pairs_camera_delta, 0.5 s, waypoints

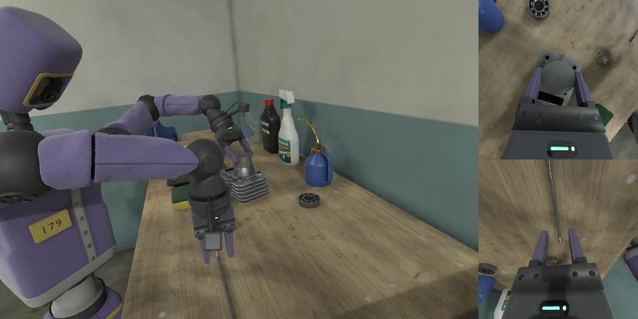R -38 167 446, 10 94 33, -96 18 -22, 32. L 8 -10 701, 53 83 -18, -70 31 -64, 51. Camera 345, -10 -94 -33

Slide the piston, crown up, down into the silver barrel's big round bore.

R: position x=+4 y=+30 z=+10 rotation rx=+0.3 ry=+0.5 rz=-0.3 | L: position x=+0 y=+9 z=+3 grip=-10
